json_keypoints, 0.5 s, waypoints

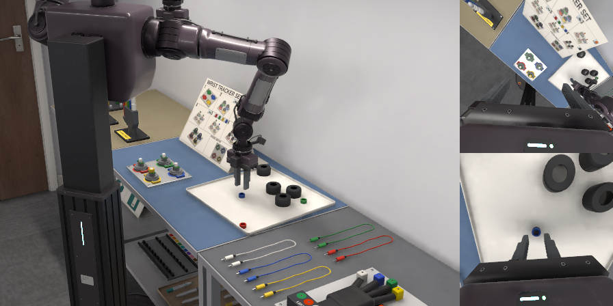R 267 -378 56, 0 1 -100, -44 -90 0, 32. L 439 -49 501, 0 0 -100, 0 -100 0, 110. Base. Camera -1547 -992 971, 87 32 -38, 34 -94 0
{"right": {"points": [267.6, -378.3, 175.8, 278.5, -354.3, 55.9, 255.9, -400.8, 55.7]}, "left": {"points": [439.6, -49.7, 621.5, 439.3, -114.4, 501.3, 439.3, 15.6, 501.6]}, "base": [0.0, 0.0, 0.000]}

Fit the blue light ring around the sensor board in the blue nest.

{"right": {"points": [267.3, -377.9, 141.8, 278.5, -354.8, 21.8, 255.8, -401.2, 21.9]}, "left": {"points": [439.9, -49.8, 621.3, 439.7, -114.5, 501.1, 439.7, 15.5, 501.5]}, "base": [-0.1, -0.1, -0.001]}
